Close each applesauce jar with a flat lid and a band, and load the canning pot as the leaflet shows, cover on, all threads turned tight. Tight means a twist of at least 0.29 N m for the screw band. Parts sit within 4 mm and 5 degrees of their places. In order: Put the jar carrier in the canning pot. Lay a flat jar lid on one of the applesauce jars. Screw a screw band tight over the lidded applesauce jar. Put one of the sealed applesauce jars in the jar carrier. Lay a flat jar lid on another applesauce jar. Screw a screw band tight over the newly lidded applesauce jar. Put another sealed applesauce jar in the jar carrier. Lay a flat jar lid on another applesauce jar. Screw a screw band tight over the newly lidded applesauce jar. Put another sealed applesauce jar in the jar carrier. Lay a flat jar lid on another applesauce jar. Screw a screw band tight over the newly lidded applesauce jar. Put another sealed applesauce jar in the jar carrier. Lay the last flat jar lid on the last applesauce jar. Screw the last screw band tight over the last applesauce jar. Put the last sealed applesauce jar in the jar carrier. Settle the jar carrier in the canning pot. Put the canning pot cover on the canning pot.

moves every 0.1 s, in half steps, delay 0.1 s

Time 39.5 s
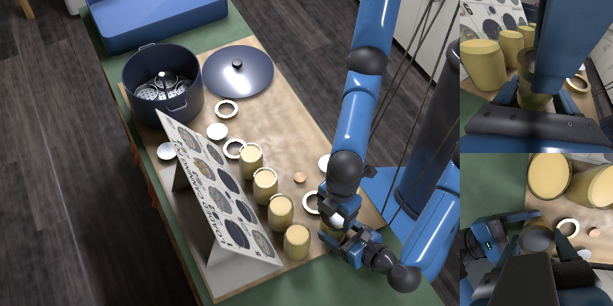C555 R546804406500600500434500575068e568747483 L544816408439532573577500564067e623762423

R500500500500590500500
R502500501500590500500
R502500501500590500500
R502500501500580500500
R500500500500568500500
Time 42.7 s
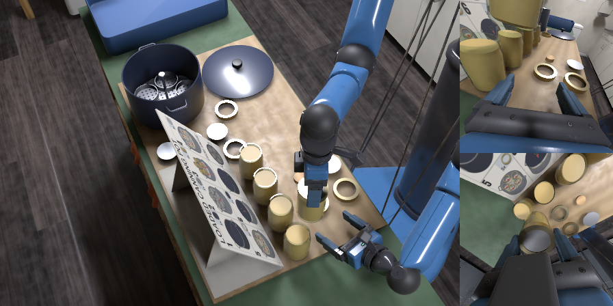C555 R527772409499599490503510599069e559744483 L544816408441532574578499563086e622762422

R404498566501488509500
R409504574503490508500
R418508580504492506500
R422508586504494506500
R428506593503494508500
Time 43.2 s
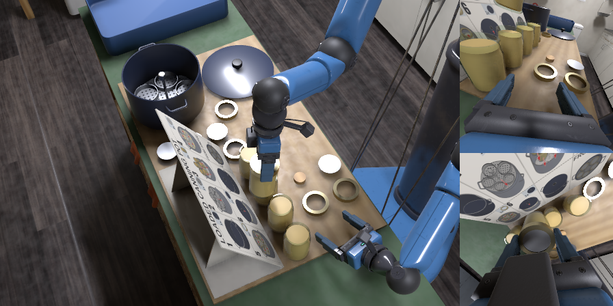C555 R501772427493599490490510599069e549746492 L544816408441532574578499563086e622762422

R433500595501492509500
R438496600501492509500
R441492601501494509500
R443488602502494510500
R445484603502492512500
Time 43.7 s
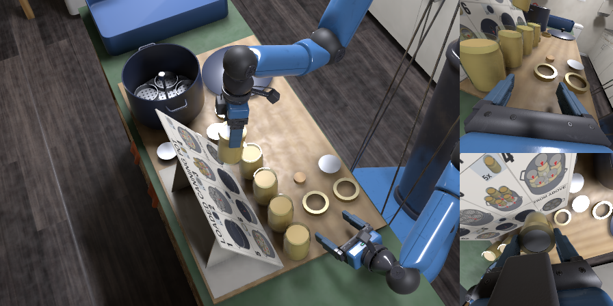C555 R481773454486598490483508598069e545751505 L544816408441532574578499563086e622762422

R444480600502492512500
R444476600504492511500
R442474599506492511500
R442472599507492509500
R446472601508490508500
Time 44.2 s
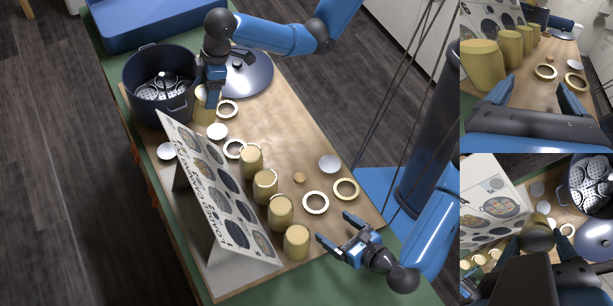C555 R465768482477597491474503597069e541753516 L544816408441532574578499563086e622762422

R451474605508488508500
R460480609508486506500
R470484611511484505500
R478490612511488505500 L502498501
R487496607510492502500
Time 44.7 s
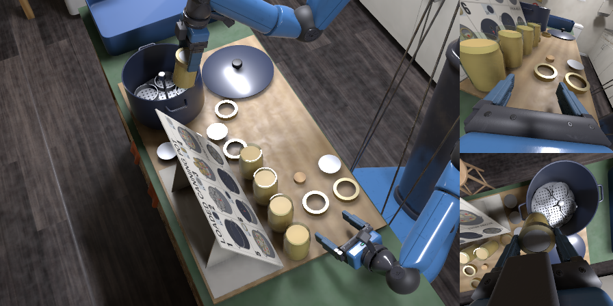C555 R452763512472596495462494592069e534751527 L544816408441532574578499563086e622762422

R496502590
R500502565504502500500
R503500534
hold
hold
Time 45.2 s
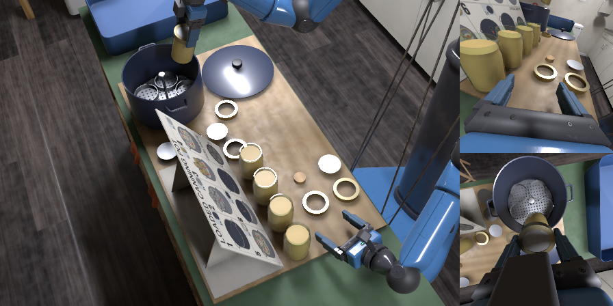C555 R450764533472596500460489591069e534751535 L544816408441532574578499563086e622762422

hold
hold
hold
L502498501
R502496501 L502498501
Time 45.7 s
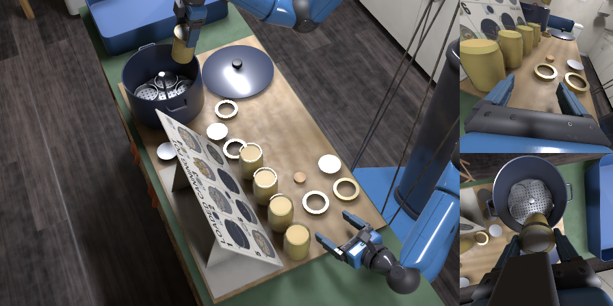C555 R450764533472596500460488591069e534751535 L544816408441532574578499563086e622762422

hold
hold
R496518500502502490500
R487540501501502478500
R478548499501500472500
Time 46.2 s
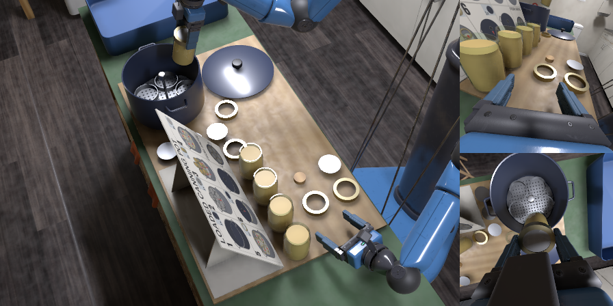C555 R449767533478598501460490591069e533750534 L545816408441532574578499563086e622762422

R476548501502500470500
R483550499499500476500
R489552500500500485500
R497554501501500494500
R502554501
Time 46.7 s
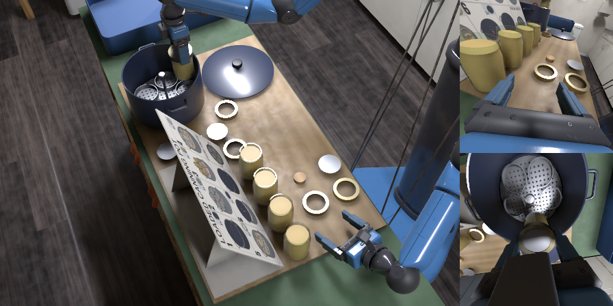C555 R444783533500600502459499591069e522742534 L544816408441532574578499563086e622762422

R504550500500500500500
R503542499
R500524500
hold
hold
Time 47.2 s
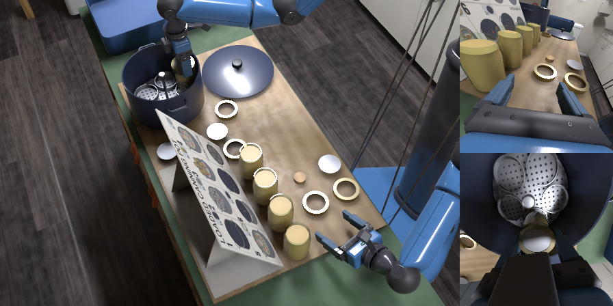C555 R444795533500600502459499591069e524743534 L544816408441532574578499563086e622762422

hold
hold
hold
hold
hold
R501506498
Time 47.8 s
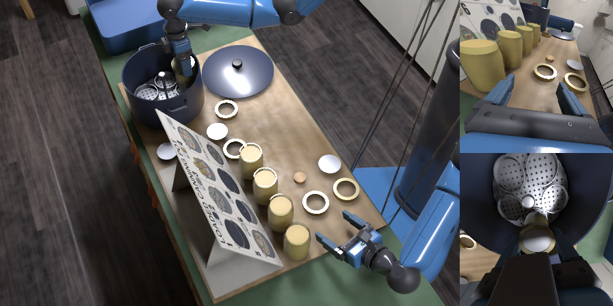C555 R444794533500600502459499591069e524743534 L544816408441532574578499563086e622762422

R501514498498500499500
R501518498
R500518500
R502518501
R502516501
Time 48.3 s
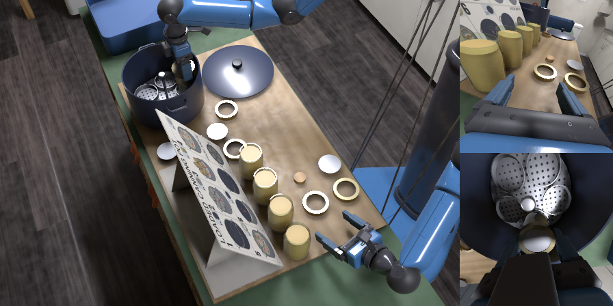C555 R444799532501600501459500591069e523743534 L544816408441532574578499563086e622762422

hold
hold
R500500500500500500510
R500500500500500500507
hold
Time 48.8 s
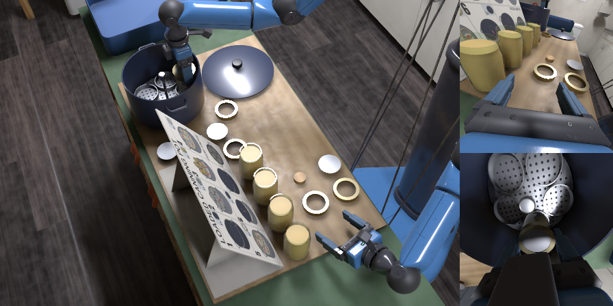C555 R444801533501600500459500591069e524743534 L545816408441532574578499563086e622762422

hold
R501496498 L500498496500498500500
R502472494500498500500 L500492470500488500500
R507444490498496499500 L497486442500476500500
R520434478497490501500 L470482428501472498500
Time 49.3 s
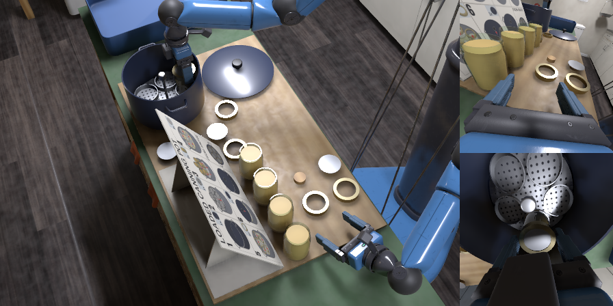C555 R444799532501600501458500591076e524743534 L544815405438532572575499566086e623762422

R532438466494482504500 L441480429499472497500
R546456454493474506500 L433486449498478499500
R560474445495468507500 L443496476499484502500
R580494436497464507500 L466500492
R593510431499464508500
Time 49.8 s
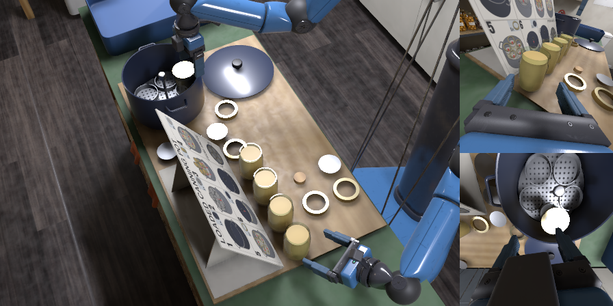C555 R454785522496600496441501581076e533750531 L531812390424532556559499581086e619760416

R602520430501464507500 L500498500
R604526429502464505500
R603530431503464503500 L502500501
R603530431504466500500
R603528431503466497500
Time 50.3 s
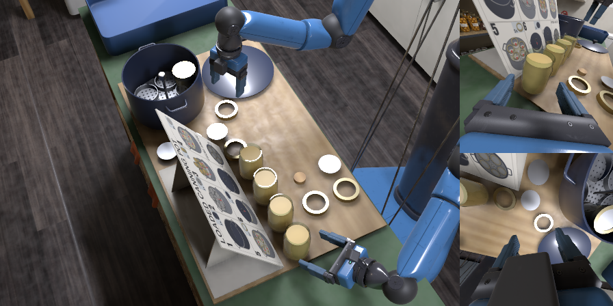C555 R481790503491599495417495556076e557761528 L530812390423532555558499581086e618760416

R603528433504464495500
R605528434505464493500
R605528432505464493500
R607530433504464495500
R606530435504464495500
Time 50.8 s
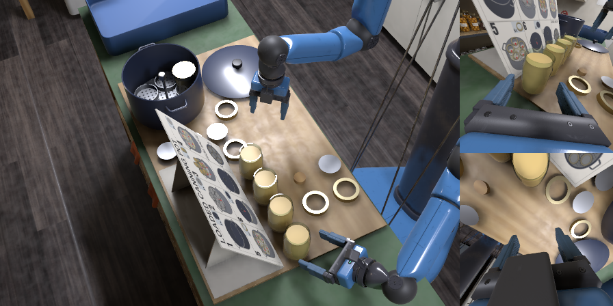C555 R510797485495600498403496525076e574765530 L530812390423532555558500581086e618760416

R604530436504464495500
R601532432504462495500
R598536433504462495500
R590538436502464496500
R570538447497472497500
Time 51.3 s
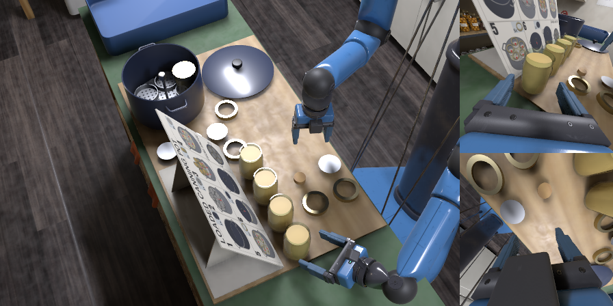C555 R538806467498600502400498490076e581765532 L530812390423532555558500581086e618760416

R547534461495482496500
R524520480497490497500
R508508492
hold
hold
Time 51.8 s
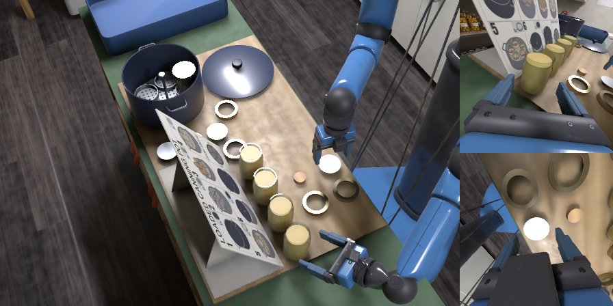C555 R549813458500600501403500475076e581765531 L530812390423532555558499581086e618760416

hold
hold
R501518503500500500503 L477508514500498500500
R501538503 L456516527
R499542502 L452518530498498499500
R497534501 L460516527
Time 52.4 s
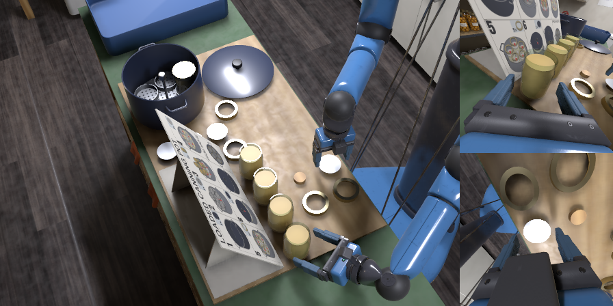C555 R550817458500600501403500475076e581765531 L525814393423532555558499582086e616759416

R500518500 L478510517
hold
hold
hold
hold
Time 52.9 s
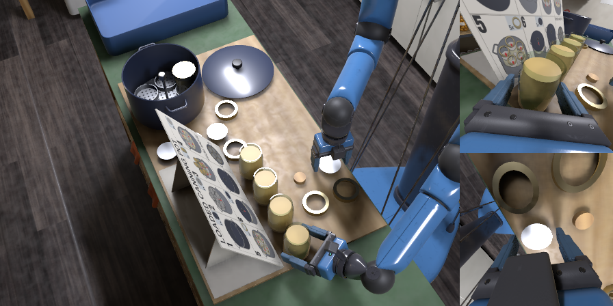C555 R549822458500600500403500475079e581765532 L520816397423533554557500582086e613758416

hold
hold
hold
R500500500 L500500500
R498500499 L498500499
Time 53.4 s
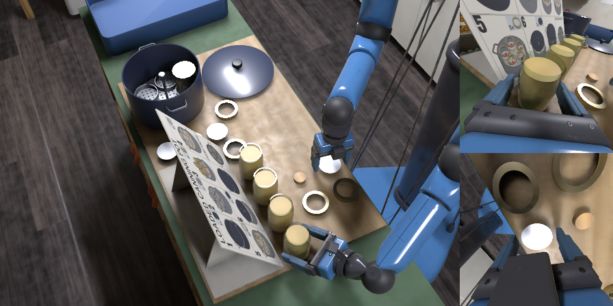C555 R549822458500600500403500475079e581765532 L520816397423533554557500582086e613758416

hold
hold
hold
R501500503498500499479 L502500501500500500460
L502500501500500500460
R500500500 L500498500500500500460
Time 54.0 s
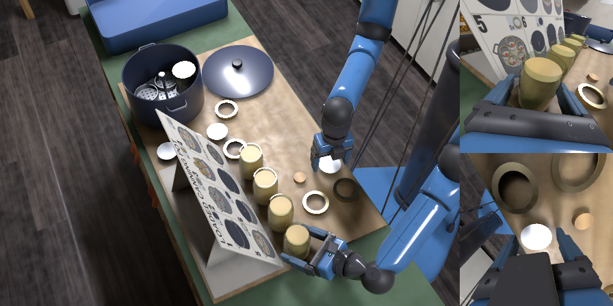C555 R549822459501600500403500475079e582765532 L519816396423533554557500582086e613758416

L500498500500500500460
L500500500500500500460
L500500500500500500490
L500500500500500500490
L500500500500500500490
R499484493500498500496
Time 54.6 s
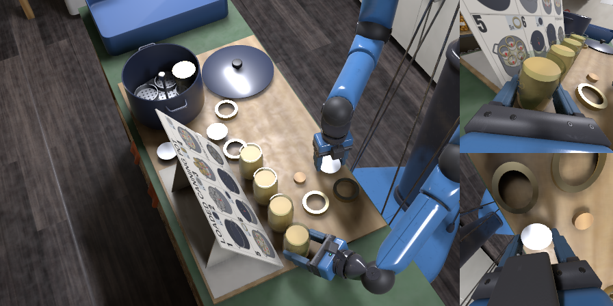C555 R549822459501600500403500475061e582765532 L520816396423533554557500582067e613758416

R493458480500496500500
R484442456502490501500
R474440428504482500500
R465442409505478498500
R461444403503478497500
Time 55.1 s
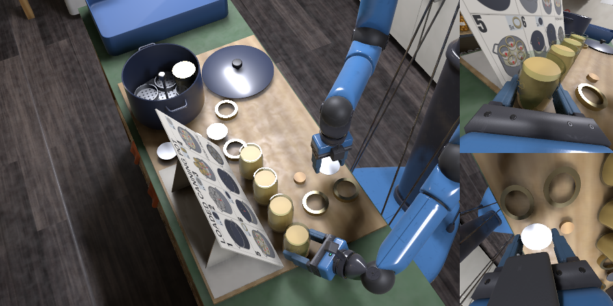C555 R546811449500600501406501467061e577764521 L520816396423533554557500582067e612758416

R460448400503480497500
R461452398503478497500
R461458398505478498500
R462466397506478496500
R462476401503478497500
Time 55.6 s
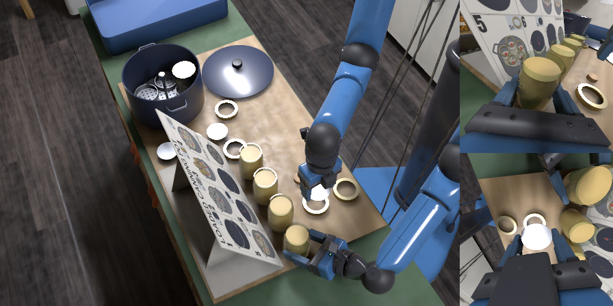C555 R535797421503600506415506448061e564751490 L520816396423533554557500582067e613758416

R466490407496480500500
R470498413493480501500
R476502424488482503500
R479502437484486506500
R488504462489492506500
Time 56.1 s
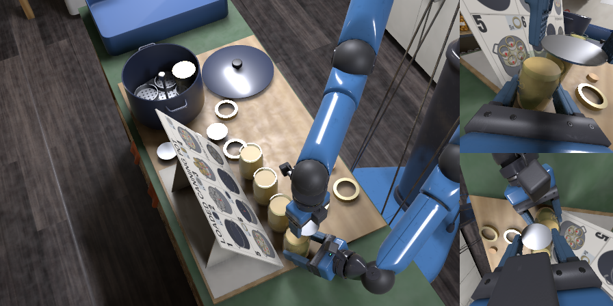C555 R527794396502600505427505432061e555727467 L520816396423533554557500582067e613758416

hold
hold
hold
hold
hold
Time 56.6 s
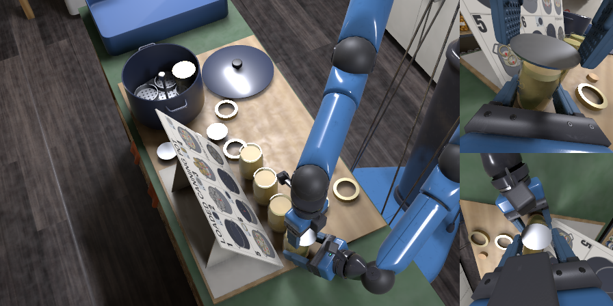C555 R525795391500600500429500430061e555723464 L520816396423533554557500582067e613758416

hold
R500502500
hold
hold
R489508511
R480518522
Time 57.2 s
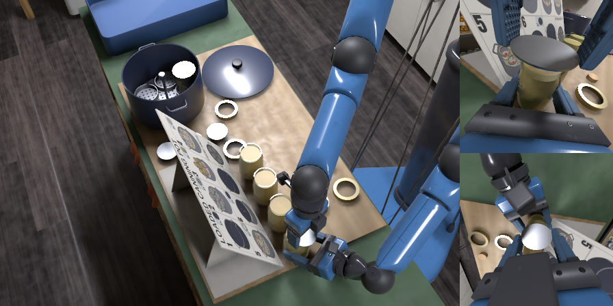C555 R525795391500600500429500430061e555723464 L520816396423533554557500582067e613758416

R482524521501500498500
R490526513
R496516505
hold
hold
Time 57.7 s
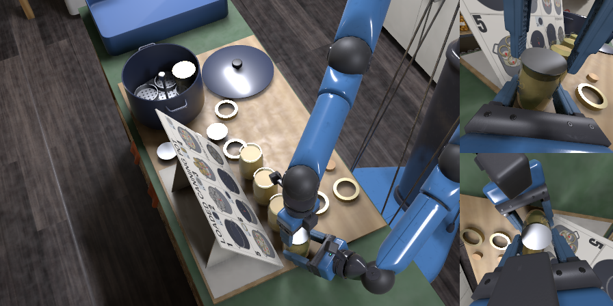C555 R521801395500600500429501430061e553725466 L520816396423533554557500582067e613758416

hold
hold
R499500502500500500520
hold
R500500500
hold
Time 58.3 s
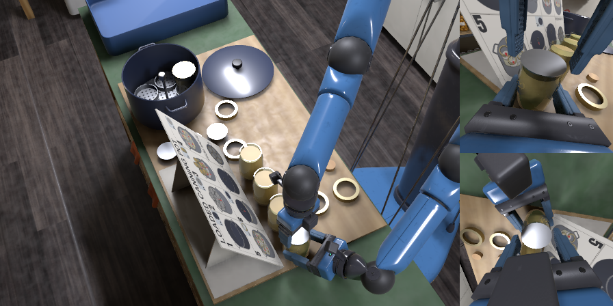C555 R521801395500600500429501430076e553725466 L520816396423533554557500582067e613758416

R504498502500498500500
R513484510500486500500
R526470520498472499500
R537474531496454500500
R546486539495440502500
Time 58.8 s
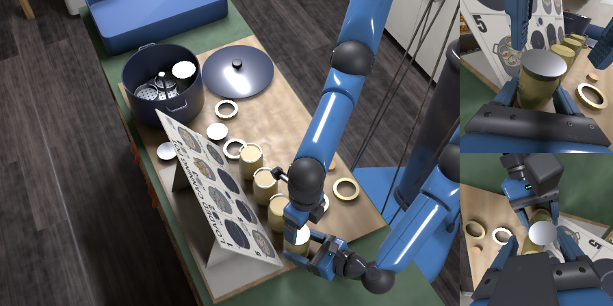C555 R525796398500600499441500420081e555732471 L520816396423533554557500582067e613758416

R552500546496434500500
R556508552498430499500
R555516559501430498500
R552522561501430498500
R550528565502430501500
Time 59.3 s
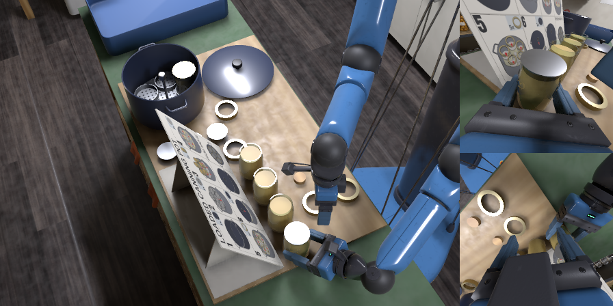C555 R540798412502600497501497400081e565749487 L520816396423533554557500582067e613758416

R549532569502432501500
R547532568502432501500
R549534564501432503500
R546538561503434503500
R539540551503440503500
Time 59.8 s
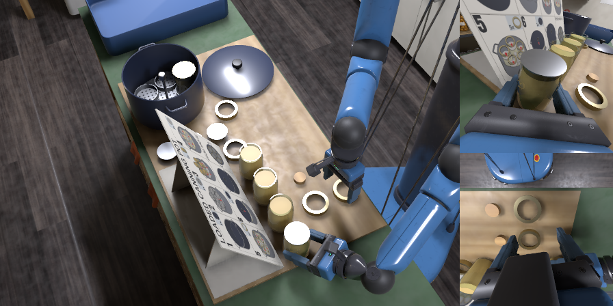C555 R553807431501600499563498422081e574760506 L520816396423533554557500582067e613758416

R529544534501456503500
R520544519500474500500
R509528508
R502508501500498500500
hold
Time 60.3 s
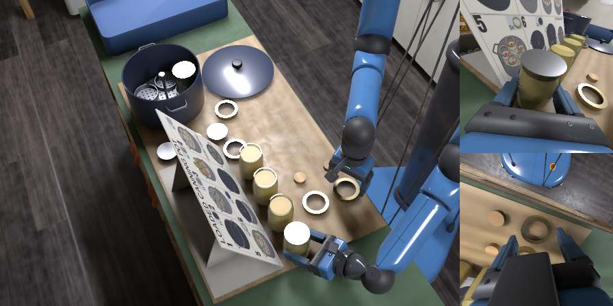C555 R559816438500600500582500443081e578763515 L520816396423533554557500582067e613758416

hold
hold
hold
R500498500
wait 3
R500518500500500500505
R500536500
R500538500
